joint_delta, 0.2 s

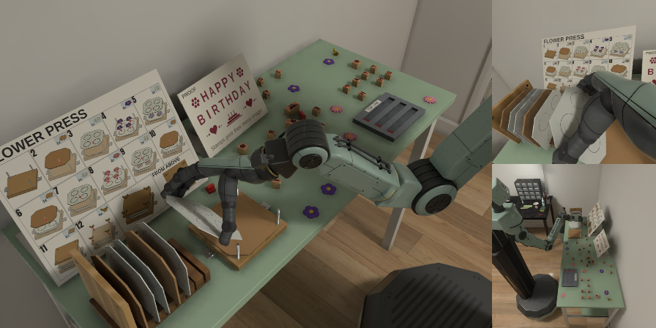R joints -63 28 101 -14 -76 71, 427 638 147, -4 69 -72, 100 6 0, 115, tips 20 -27 139, 28 138 142, 5 138 143, -16 139 137. Torso joints 535. Base. Camera -67 930 823, 55 -47 -69, -66 -75 -1

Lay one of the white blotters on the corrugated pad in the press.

R494522487469422445500t499502500i500490504m500495501
